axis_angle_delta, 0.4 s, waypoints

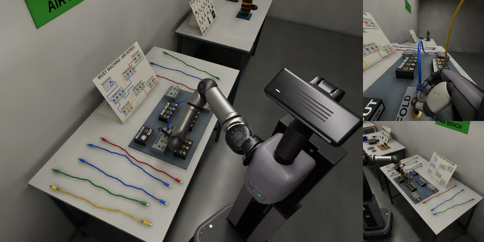R 139 -555 53, 15 -69 -70, -97 -24 2, 7, tips 19 25 90, 15 52 92, 5 38 53, -9 36 46. Base. Camera 606 152 1118, -40 -51 -76, -81 58 4

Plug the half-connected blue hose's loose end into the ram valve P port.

position: 0.6 3.1 1.0; rotation: -0.26 0.97 -0.01 9.1; gripper: 1.6; thumb: -0.4 -0.6 0.0; index: -0.1 0.8 -0.1; middle: 0.0 -0.1 0.8; ring: 0.1 -0.2 0.7
base: 0.0 0.0 0.0
